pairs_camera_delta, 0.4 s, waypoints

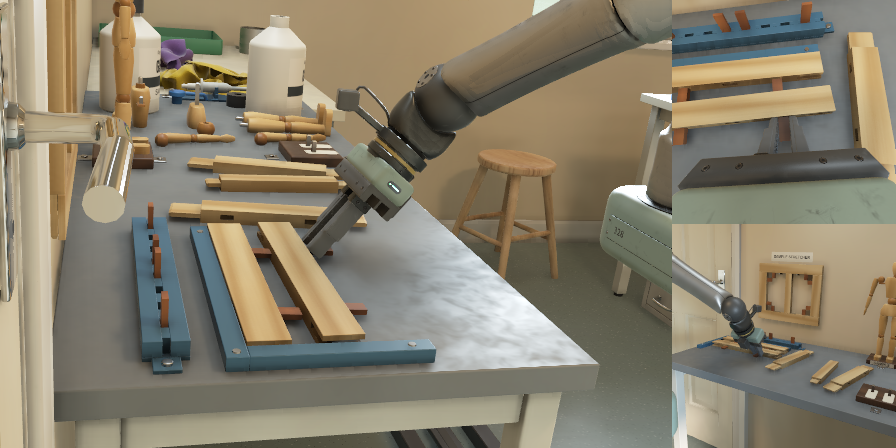R -22 20 940, -67 74 8, -25 -33 91, 15. Camera 1121, 9 -94 -32

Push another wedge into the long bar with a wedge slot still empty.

position x=-1 y=+0 z=+0 grip=+15
